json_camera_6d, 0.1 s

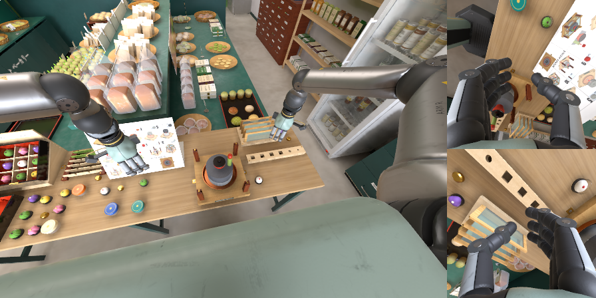R 281 -72 783, -2 55 83, -52 71 -48, 16, tips 0 -17 144, 23 15 147, 0 17 147, -23 16 146. L -321 53 562, 1 56 83, -52 -71 48, 31, tips 0 25 145, 23 -24 146, 0 -24 146, -23 -23 146. Base. Camera 807, 0 -55 -83
{"right": {"position": [0.281, -0.072, 0.783], "rotation": [0.857, 0.439, -0.272, -0.516, 0.707, -0.484], "gripper": 0.016, "thumb": [0.000, -0.017, 0.144], "index": [0.023, 0.015, 0.147], "middle": [0.000, 0.017, 0.147], "ring": [-0.023, 0.016, 0.146]}, "left": {"position": [-0.321, 0.053, 0.562], "rotation": [-0.856, 0.432, -0.283, -0.516, -0.710, 0.479], "gripper": 0.031, "thumb": [0.000, 0.025, 0.145], "index": [0.023, -0.024, 0.146], "middle": [0.000, -0.024, 0.146], "ring": [-0.023, -0.023, 0.146]}, "base": [0.000, 0.000, 0.000]}

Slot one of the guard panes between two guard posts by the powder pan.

{"right": {"position": [0.326, -0.074, 0.788], "rotation": [0.939, 0.288, -0.186, -0.343, 0.784, -0.518], "gripper": 0.016, "thumb": [0.000, -0.017, 0.145], "index": [0.023, 0.015, 0.147], "middle": [0.000, 0.016, 0.146], "ring": [-0.023, 0.015, 0.146]}, "left": {"position": [-0.320, 0.054, 0.562], "rotation": [-0.856, 0.432, -0.283, -0.516, -0.710, 0.479], "gripper": 0.031, "thumb": [0.000, 0.025, 0.145], "index": [0.023, -0.024, 0.146], "middle": [0.000, -0.024, 0.146], "ring": [-0.023, -0.023, 0.147]}, "base": [0.000, 0.000, 0.000]}
